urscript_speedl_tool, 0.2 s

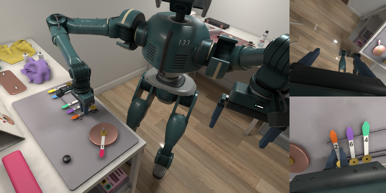R -198 639 616, 1 100 0, -71 0 71, 12. L 268 342 300, 0 100 0, -90 0 43, 110. Base. Camera 664, 8 65 76, 99 -12 0

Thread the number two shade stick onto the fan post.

speedl(in_tool([0.000, 0.000, 0.000, 0.00, 0.00, 0.00]), a=5) # right
rq_move(254) # right
speedl(in_tool([0.000, 0.000, 0.000, 0.00, 0.00, 0.00]), a=5) # left
rq_move(0) # left
set_base([0.000, 0.000, 0.00])
